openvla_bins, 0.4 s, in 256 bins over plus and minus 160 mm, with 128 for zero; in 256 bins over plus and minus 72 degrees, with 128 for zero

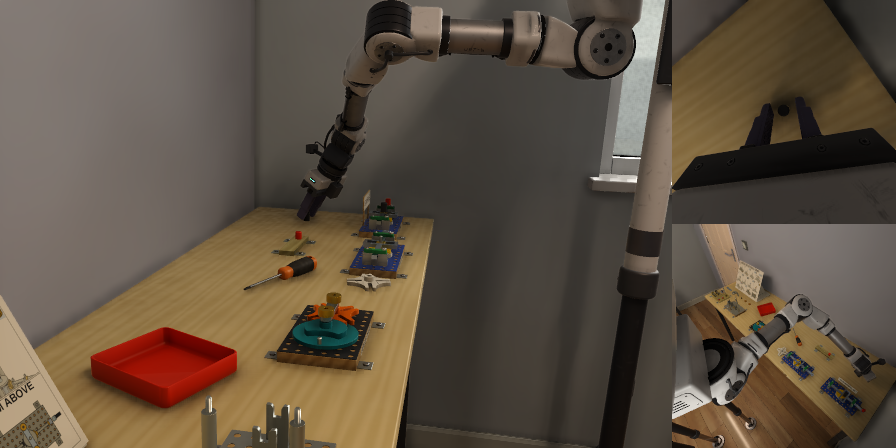R -71 -29 1555, -45 77 46, 55 -17 82, 32. Base. Camera 350, 3 -97 -23

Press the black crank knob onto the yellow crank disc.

128 128 128 128 128 128 0 128 128 128
